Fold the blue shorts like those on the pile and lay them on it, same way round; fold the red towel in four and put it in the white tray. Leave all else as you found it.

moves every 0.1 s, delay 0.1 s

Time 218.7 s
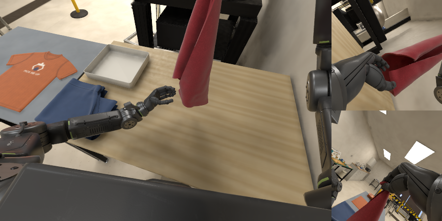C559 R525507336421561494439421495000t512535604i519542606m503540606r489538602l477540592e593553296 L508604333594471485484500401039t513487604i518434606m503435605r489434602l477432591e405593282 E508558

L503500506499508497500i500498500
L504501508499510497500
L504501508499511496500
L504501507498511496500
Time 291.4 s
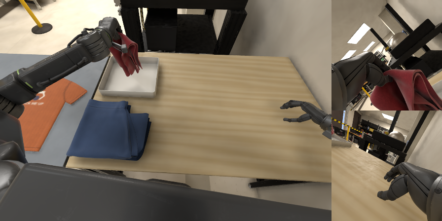C559 R628623324460586531492463593037t513515605i517564606m504564606r489564602l477566592e621588221 L454576390503575566497567425003t510472604i519456606m503455608r489460603l477461592e396567292 E508558

hold
hold
hold
hold
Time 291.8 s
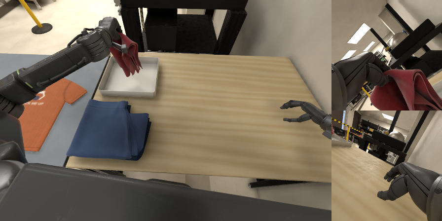C559 R628623324460586531492463593037t513515605i517564606m504564606r489564602l477566592e621588221 L454576390503575566497567425003t510472604i519456606m503455608r489460603l477461592e396567292 E508558

hold
hold
hold
hold
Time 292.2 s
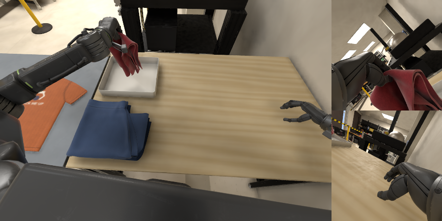C559 R628623324460586531492463593037t513515605i517564606m504564606r489564602l477566592e621588221 L454576390503575566497567425003t510472604i519456606m503455608r489460603l477461592e396567292 E508558

hold
L499499497499501500500
L499499495497501501500
L498499492494500501500
L498500490492500501500
L498501489491500500500
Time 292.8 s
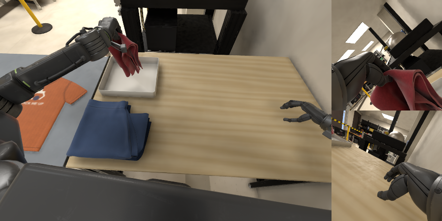C559 R628623324460586531492463592037t513515605i517564606m504564606r489564602l477566592e621588221 L454576389503577564496564423003t510472604i519456606m503455608r489460603l477461592e396566292 E508558

L498502489491500501500
L498503489491500501500
L499504490491500501500
L499504490491501500500
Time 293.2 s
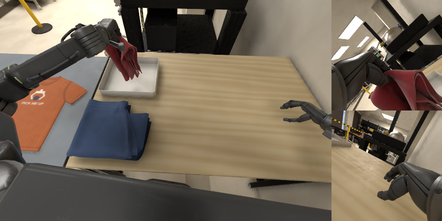C559 R628623324460586531492463592037t513515605i517564606m504564606r489564602l477566592e621588222 L454577385503583555496556417003t510472604i519457606m503455608r489460603l477461592e395564291 E508558

L499505490490501500500
L499506491491501501500
L499507492491500501500
L499509492491500501500
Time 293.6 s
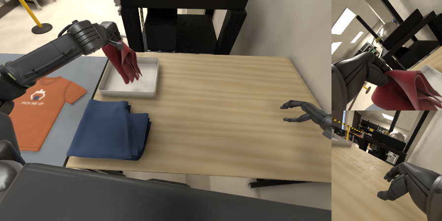C559 R628623324460586531492463592037t513515605i517564606m504564606r489564602l477566592e621588222 L454580382503589546495546411003t510472605i519457606m503456608r489460603l477461592e394562291 E508558

L499512493492500500500
L499513493492500500500
L498514492493500501500
L498512491494500501500
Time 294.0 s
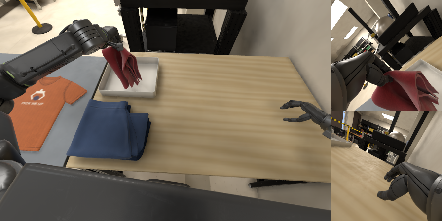C559 R628623324460586531492463592037t513515605i517564606m504564606r489564602l477566592e621588221 L454584379502593537495537407003t510472605i519457606m503456608r489460603l477461592e394562291 E508558

L498511490
L499510488497500500500
L499510487
L499509488498500500500e496498496
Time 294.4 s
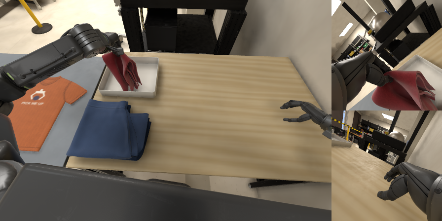C559 R628623324460586531492463592037t513515605i517564606m504564606r489564602l477566592e621588221 L453589376501595532494532405003t510472605i519457606m503456608r489460603l477461592e393563290 E508558

L499507488498500500500
L498505490
L498504492498499500500
hold
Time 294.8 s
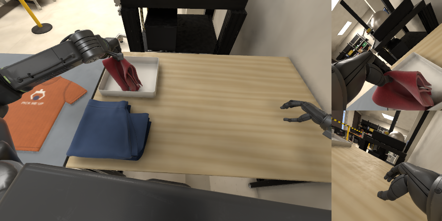C559 R628622324460586531492463593037t513515605i517564606m504564606r489564602l477566592e621588222 L453591372501595530494530405003t510472605i519457606m503456608r489460603l477461592e392562289 E508558

L500501497499500500500
hold
hold
hold
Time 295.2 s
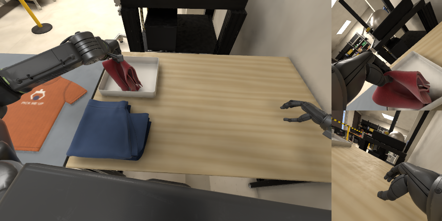C559 R628622324460586531492463593037t513515605i517564606m504564606r489564602l477566592e621588222 L453592371501596529495529404003t510473605i519457606m503456608r489460603l477461592e392562288 E508558

hold
L499499499
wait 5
L500497500498500500500
L500495501496500500500
L500493504494500500500
L500492505492499501500
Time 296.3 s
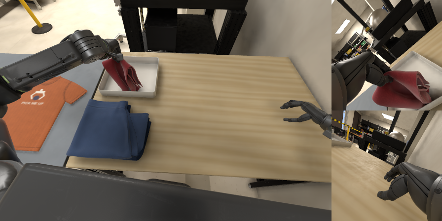C559 R628622324460586531492463592037t513515605i517564606m504564606r489564602l477566592e621588222 L453591372501596527495527404003t510473605i519457606m503456608r489460603l477461592e392562289 E508558

L499491506491499501500
L500492505490500500500
L500494504490500500500
L500496503490500501500
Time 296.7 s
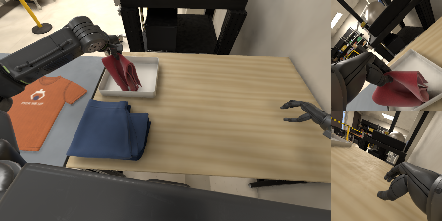C559 R628622324460586531492463593037t513515605i517564606m504564606r489564602l477566592e621588221 L453589373501599517495517402003t510473605i519458606m503456608r489460603l477461592e395560293 E508558

L500497503491500501500
L499498503491500501500e508491510
L499499503490500500500
L499499502490500501500e508488510
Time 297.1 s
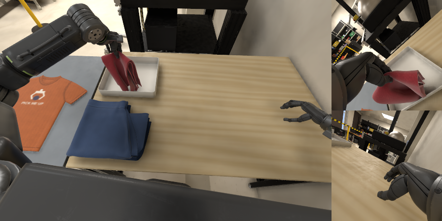C559 R628622324460586531492463593037t513515605i517564606m504564606r489564602l477566592e621588221 L453588374500600506495506400003t510473605i519458605m503456608r489460603l477461592e398559296 E508558

L500499502491500501500
L500499501492500501500e508489509
L500499501493500500500i496522488
L499498500495500500500
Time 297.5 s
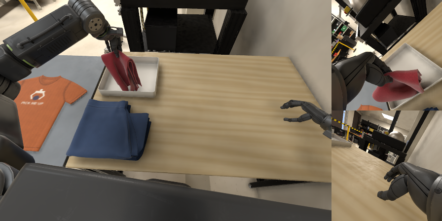C559 R628622324460586531492463593037t513515605i517564606m504564606r489564602l477566592e621588221 L453588375499600495495495400003t510473605i519458605m503457607r489460603l477461592e401555299 E508558

L499499499
hold
hold
hold
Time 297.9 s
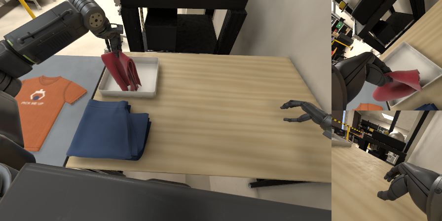C559 R628622324460586531492463593037t513515605i517564606m504564606r489564602l477566592e621588221 L453588375499600490495490401003t510473605i518459605m503457607r489460603l477461592e402554300 E508558

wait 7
L499504496500498500500e499495500
L499509493500495500500e497495498
L499514491500492500500e496495497
L499517491500491500500e497495498
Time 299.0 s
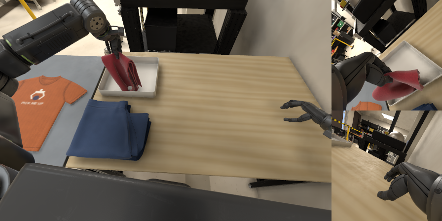C559 R628622324460586531492463592037t513515605i517564606m504564606r489564602l477566592e621588221 L453591374500600491500491400003t509473605i518459605m503457607r489460603l477461592e401553300 E508558

L499516493500492500500e499498499
L499512497500493500500i496522488e501498501
L500508504501496500500e504500503
L500506510501499500500e507501506
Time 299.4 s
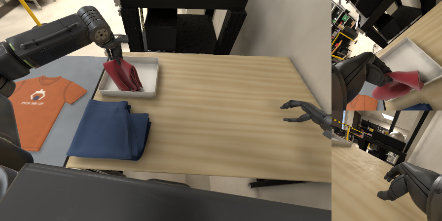C559 R628623324460586531492463593037t513515605i517564606m504564606r489564602l477566592e621588222 L453596373501600491508491401003t509474605i518459605m503457607r489460603l477461592e400552300 E508558

L501504517501501500500e510502508
L501503522502502500500e513501511
L501503525502502500500t508460478
L501503526502502500500
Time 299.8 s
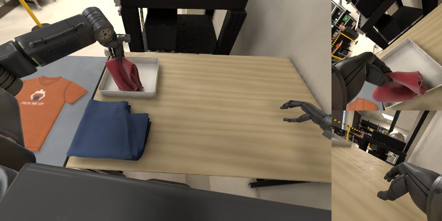C559 R628623324460586531492463593037t513515605i517564606m504564606r489564602l477566592e621588221 L454597379501600492506492401003t509474605i518459605m503457607r489460603l477461592e403552302 E508558

L500504524502502500500
L500505522503503500500
L501506520504503500500
L500507519504502501500
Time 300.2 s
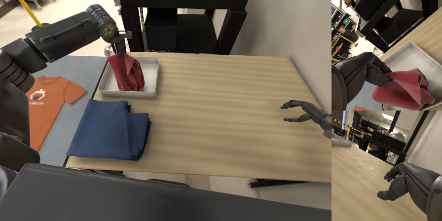C559 R628622324460586531492463593037t513515605i517564606m504564606r489564602l477566592e621588221 L454599388501600495504494400003t509474605i519459605m503457607r489460603l477461592e408553305 E508558

L501508518504502500500
L500509518505502500500
L501511518505502500500
L500511517505502500500
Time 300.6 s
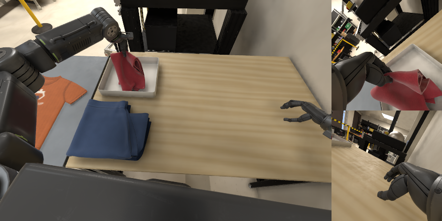C559 R628622324460586531492463593037t513515605i517564606m504564606r489564602l477566592e621588221 L454602395500600500501500400003t509473605i519459605m503457608r489460603l477461592e413556308 E508558

L500511517504502500500
L500512516505501500500
L500513516505501500500
L500513516506501500500
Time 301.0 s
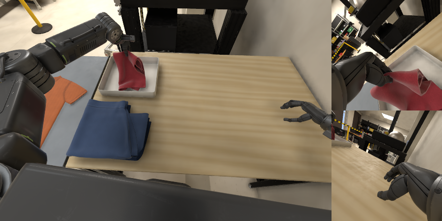C559 R628622324460586531492463593037t513515605i517564606m504564606r489564602l477566592e621588221 L455606401500600504499504400003t509473605i519459605m503457608r489460603l477461592e416557310 E508558

L500513516506501500500
L500514515506501500500
L500515514506502500500
L500515514507502500500
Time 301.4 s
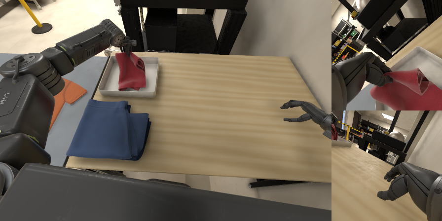C559 R628622324460586531492463593037t513515605i517564606m504564606r489564602l477566592e621588221 L455611407500599510497510401003t509473605i519459605m503456608r489460603l477461592e420561311 E508558

L501516512507501500500
L500517511506501499500
L500517509506501499500
L499518507505501500500
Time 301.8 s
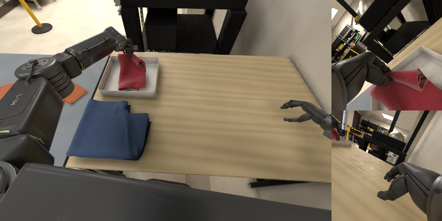C559 R628622324460586531492463593037t513515605i517564606m504564606r489564602l477566592e621588221 L455617412501598517496517402003t510473605i519459605m503456608r489460603l477461592e425564312 E508558

L500518506505500500500t508460479
L500519506505500500500
L500520505505500500500
L499520504504500500500
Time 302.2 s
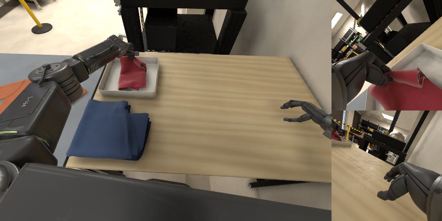C559 R628622324460586531492463593037t513515605i517564606m504564606r489564602l477566592e621588221 L455623415501597523495523403003t510473605i519458605m503456608r489460603l477461592e429568313 E508558

L500520502504500500500
L499518502
L499515500503500500500
L499511500
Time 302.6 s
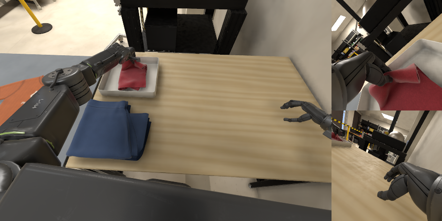C559 R628622324460586531492463593037t513515605i517564606m504564606r489564602l477566592e621588221 L455631417501596527495527404003t510473605i519458605m503456608r489460603l477461592e435573313 E508558

L499506499
hold
L499501498501500500500
L500500498
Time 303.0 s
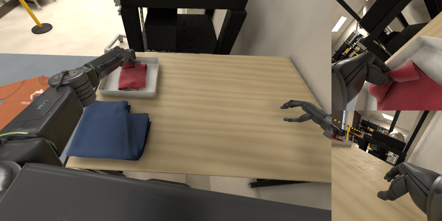C559 R628622324460586531492463592037t513515605i517564606m504564606r489564602l477566592e621588221 L455633417501596528495528404003t510473605i519458605m503456608r489460603l477461592e437574313 E508558

hold
hold
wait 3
L499499497
hold
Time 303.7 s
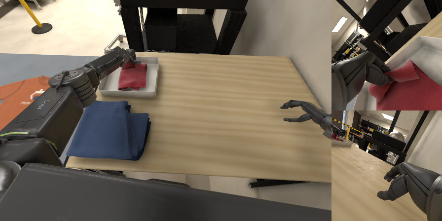C559 R628622324460586531492463592037t513515605i517564606m504564606r489564602l477566592e621588221 L455633417501596529495529404003t510473605i519458606m503456608r489460603l477461592e437574313 E508558

hold
hold
L498499498
L497499497500499499500 B500500499
L494499496 B500500497
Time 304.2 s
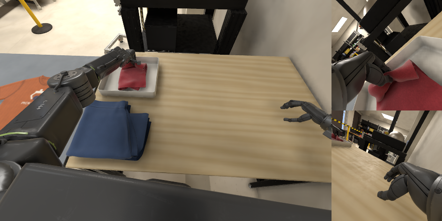C559 R628622324460586531492463592037t513515605i517564606m504564606r489564602l477566592e621588221 L455633417501596529495529404003t510473605i519458606m503456608r489460603l477461592e436574313 E508558

L490499495500498500500 B500500494
L486499495500498500500 B500500491
L482499494501497500500 B501501489
L478499492501497500500 B501501487
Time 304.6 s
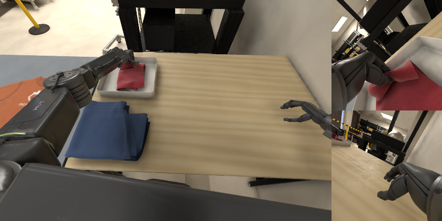C559 R628622324460586531492463592037t513515605i517564606m504564606r489564602l477566592e621588221 L453633416501596528497528404003t510473605i519458606m503456608r489460603l477461592e433574312 E508558

L475499491500497500500 B501500485
L471499489500496500500 B500500483
L469499488500495500500 B500501482
L466499487500495500500e476497491 B501501480
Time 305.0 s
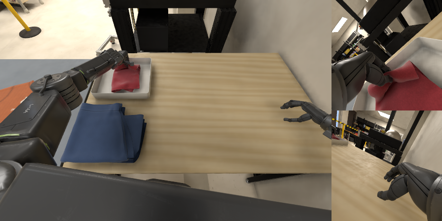C559 R628622324460586531492463593037t513515605i517564606m504564606r489564602l477566592e621588221 L445633413500596529501529404003t510472605i519458606m503456608r489460603l477461592e425575309 E508558

L464499486500495500500 B501501479
L464500485500495500500 B501501478
L463500484500494500500 B501501477
L462499483500494499500 B501500477
